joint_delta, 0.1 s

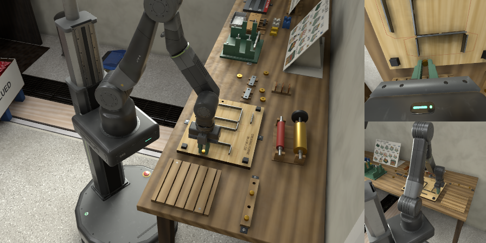R joints -34 35 111 1 34 -87, 403 152 19, 0 1 -100, 86 51 0, 14. Torso joints 474. Base. Camera 1048 -541 1039, -55 49 -68, 67 74 0

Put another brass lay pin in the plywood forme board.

R500505500500495500486 B500500500
